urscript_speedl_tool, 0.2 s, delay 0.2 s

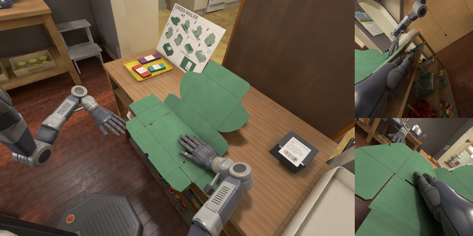R 118 673 316, -19 95 25, -61 -32 73, 33, tips 56 104 74, 26 147 93, 4 158 96, -18 148 93, -39 122 86. L -271 713 466, 39 88 -26, -72 47 51, 30, tips 55 -104 74, 26 -143 97, 4 -154 102, -18 -145 97, -40 -123 85. Base. Camera 1485, 6 77 63, 100 -7 0

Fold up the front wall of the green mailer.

speedl(in_tool([-0.001, -0.002, 0.001, 0.00, -0.02, -0.02]), a=5) # right
rq_move(206) # right
set_thumb([0.000, 0.000, 0.000]) # right
set_index([0.000, 0.000, 0.000]) # right
set_middle([0.000, -0.006, 0.005]) # right
set_ring([0.000, -0.003, 0.006]) # right
set_little([0.000, 0.004, -0.006]) # right
speedl(in_tool([0.061, -0.188, 0.090, 0.00, 0.00, 0.00]), a=5) # left
rq_move(175) # left
set_thumb([0.000, 0.000, 0.000]) # left
set_index([0.000, 0.000, 0.000]) # left
set_middle([0.000, 0.000, 0.000]) # left
set_ring([0.000, 0.000, 0.000]) # left
set_little([0.000, 0.000, 0.000]) # left
set_base([0.000, 0.000, 0.00])
